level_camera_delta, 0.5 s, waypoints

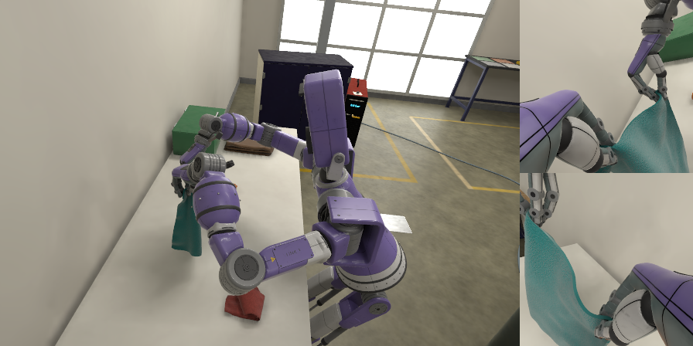R -183 718 1027, 22 94 -28, -88 6 -47, 0, tips 16 40 125, 21 52 126, 4 48 126, -12 47 121. L -179 644 853, -10 98 15, 73 17 -66, 0, tips 15 -41 125, 22 -50 126, 3 -49 126, -13 -46 122. Base. Camera 991, 5 54 84, 100 -9 0

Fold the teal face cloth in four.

R482478518516517514500t505538479i498476488m502488493r500500500 L474514504495475497500t504463480i496524488m502513493r500499500 B500500500
